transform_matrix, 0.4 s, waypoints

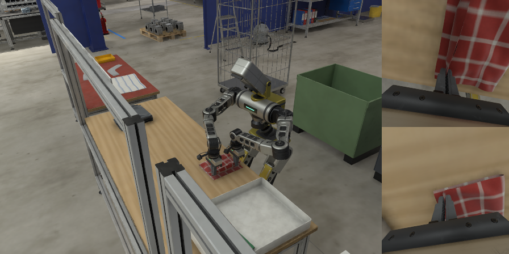R 490 108 833, 0 0 -100, -11 -99 0, 5. L 332 122 834, 0 1 -100, -11 -99 -1, 3. Base. Camera 1315 1222 1977, -45 -73 -51, -83 55 -6
right matrix: 0.994 -0.109 0.004 0.490 -0.109 -0.994 -0.005 0.108 0.004 0.004 -1.000 0.833; gripper: 0.005
left matrix: 0.994 -0.106 -0.002 0.332 -0.106 -0.994 0.006 0.122 -0.003 -0.006 -1.000 0.834; gripper: 0.003
base: 0.000 0.000 0.000

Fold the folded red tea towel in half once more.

right matrix: 0.994 -0.110 -0.003 0.490 -0.110 -0.994 -0.004 0.102 -0.002 0.004 -1.000 0.833; gripper: 0.003
left matrix: 0.994 -0.105 -0.001 0.333 -0.105 -0.994 0.000 0.122 -0.001 0.001 -1.000 0.833; gripper: 0.005
